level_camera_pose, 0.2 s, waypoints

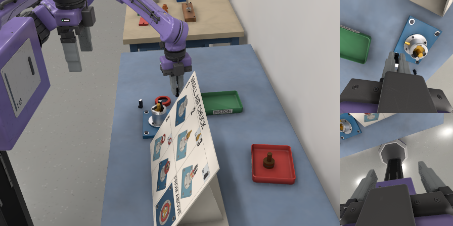R -230 414 846, 0 100 0, -7 0 -100, 94. L -12 702 1148, 0 100 0, -97 0 -25, 11. Base. Camera 835, -3 57 82, 100 5 0
R442603462500600500493500400094 L497675537500600500403500475011 B500500500

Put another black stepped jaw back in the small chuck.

R442603461500600500493500400094 L485672529500600500412500453000
